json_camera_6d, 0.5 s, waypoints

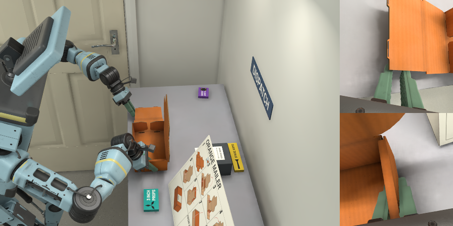R -65 226 1762, 55 53 64, 7 74 -67, 9. L -170 1 2007, 52 83 22, -15 34 -93, 14. Base. Camera 2200, 0 -76 -65
{"right": {"position": [-0.065, 0.226, 1.762], "rotation": [0.830, -0.416, -0.372, 0.071, 0.740, -0.669], "gripper": 0.009}, "left": {"position": [-0.170, 0.001, 2.007], "rotation": [0.839, -0.451, -0.303, -0.152, 0.339, -0.928], "gripper": 0.014}, "base": [0.000, 0.000, 0.000]}

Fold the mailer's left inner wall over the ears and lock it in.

{"right": {"position": [-0.066, 0.224, 1.765], "rotation": [0.825, -0.452, -0.339, 0.080, 0.688, -0.722], "gripper": 0.000}, "left": {"position": [-0.150, -0.027, 1.931], "rotation": [0.839, -0.451, -0.304, -0.186, 0.286, -0.940], "gripper": 0.013}, "base": [0.000, 0.000, 0.000]}
